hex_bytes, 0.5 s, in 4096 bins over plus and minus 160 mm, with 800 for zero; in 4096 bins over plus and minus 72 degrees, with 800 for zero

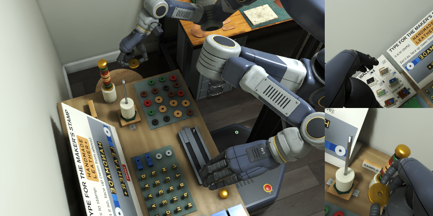R -106 996 819, 9 96 -26, -95 0 -32, 23, tips 17 20 107, 17 72 108, 6 45 62, -10 43 56, -22 42 51. L 153 761 301, -25 97 -5, 95 26 18, 96, tips 15 12 123, 21 -106 124, 4 -106 125, -13 -107 122, -28 -104 102. Base. Camera 2022, 0 85 53, 100 0 0

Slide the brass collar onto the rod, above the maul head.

B6D8B564179D7FB95CEA2800800800800800800800800800800800800800800800800800800800800800000800800800800800800800800800800800800800800800800800800
